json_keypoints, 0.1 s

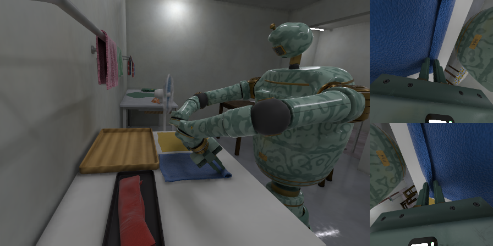R 388 -90 25, -66 1 -75, 75 0 -66, 13. L 388 66 26, -67 -2 -74, -74 -1 67, 11. Base. Camera 693 702 386, -23 -94 -26, -97 22 6
{"right": {"points": [467.3, -92.1, 114.4, 375.3, -90.3, 35.7, 399.9, -90.2, 13.8]}, "left": {"points": [467.8, 68.6, 114.8, 375.9, 66.2, 36.1, 399.1, 66.4, 15.2]}, "base": [0.0, 0.0, 0.000]}

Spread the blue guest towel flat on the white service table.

{"right": {"points": [470.0, -91.6, 117.8, 378.8, -90.4, 38.1, 403.7, -90.4, 16.5]}, "left": {"points": [470.0, 68.0, 118.7, 379.3, 65.9, 38.6, 402.9, 66.3, 18.0]}, "base": [0.0, -0.1, 0.000]}
